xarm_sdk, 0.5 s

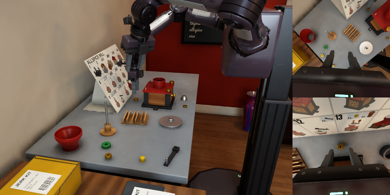R 569 -60 66, 0 0 -100, -3 -100 0, 44. L 478 296 303, 24 -19 -95, -73 -68 -5, 40. Base. Camera 252 1127 553, 19 -90 -40, -98 -21 -1
right.set_servo_cartesian([569.3, -60.0, 65.8, 179.9, 0.2, -1.7])
right.set_gripper_position(342)
left.set_servo_cartesian([477.6, 295.7, 302.6, -177.1, -17.8, -48.1])
left.set_gripper_position(311)
base.move(0.0, 0.0, 0.0)

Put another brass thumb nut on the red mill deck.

right.set_servo_cartesian([569.0, -57.5, 32.9, 180.3, 0.1, -1.2])
left.set_servo_cartesian([477.7, 295.6, 302.7, -177.1, -17.7, -48.1])
base.move(0.0, 0.1, 0.0)
